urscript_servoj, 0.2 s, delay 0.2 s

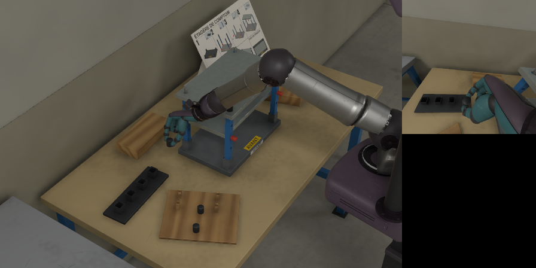R joints -30 64 -27 80 116 27 -63, 701 216 214, 5 50 -87, 99 -11 0, 9, tips 15 30 124, 16 63 125, 6 44 67, -10 42 59, -21 41 54. Torso joints 831. Base. Camera -488 1313 1564, 53 -56 -63, -72 -69 0
servoj([-0.5188, 1.1217, -0.4777, 1.4004, 2.0298, 0.4672, -1.1047])
rq_move(232)
set_thumb([0.015, 0.030, 0.124])
set_index([0.016, 0.063, 0.125])
set_middle([0.006, 0.044, 0.067])
set_ring([-0.010, 0.042, 0.059])
set_little([-0.021, 0.041, 0.054])
set_torso([0.831])
set_base([0.000, 0.000, 0.0000])

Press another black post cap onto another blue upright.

servoj([-0.4709, 1.0587, -0.5916, 1.2503, 1.5197, 0.3976, -0.4212])
rq_move(255)
set_thumb([0.015, 0.035, 0.123])
set_index([0.016, 0.058, 0.124])
set_ring([-0.010, 0.041, 0.060])
set_base([0.000, 0.000, -0.0001])
